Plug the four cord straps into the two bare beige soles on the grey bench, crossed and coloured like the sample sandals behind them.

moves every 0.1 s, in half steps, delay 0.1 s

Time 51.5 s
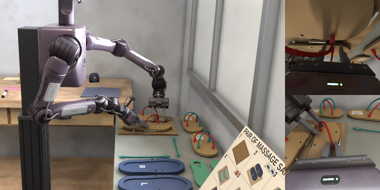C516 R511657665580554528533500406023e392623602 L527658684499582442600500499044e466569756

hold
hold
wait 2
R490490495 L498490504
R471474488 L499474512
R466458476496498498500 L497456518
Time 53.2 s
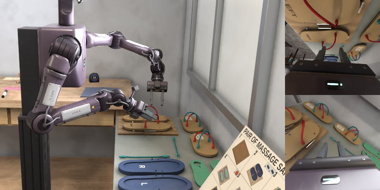C516 R519638638580554527555453431032e398625580 L524636688499582442600500499044e460559763

R498500498418444471500
R498500500416444471500
R498500500416442471500e568478434
R498498500414442471500
R498500498414442471500
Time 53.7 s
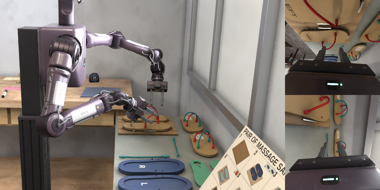C516 R519639638580554528553416510032e414621559 L524636688499582442600500499044e460559763

R498500500416442471500
R496498500416442471500e561468458
R496498500414442471500
R498498500414442471500
R498500500416442471500
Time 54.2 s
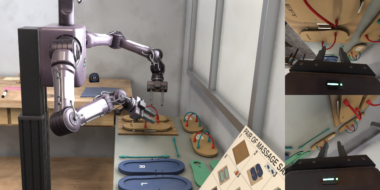C516 R519639638580554527496459591032e431613547 L524636688499582442600500499044e460559763

R498500500416442471500
R498498500414442469500e549466483
R498498500414442469500
R496500498414442471500
R496500500414442471500
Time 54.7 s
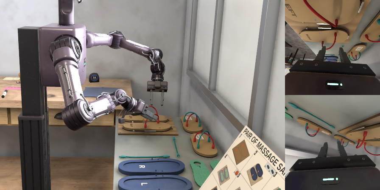C516 R519639638580554527446543573032e444604541 L524636688499582442600500499044e460559763

R498498500416442471500
R498498500416442471500
R496498500414442469500e538470498
R496500500414442469500
R498500500414442471500
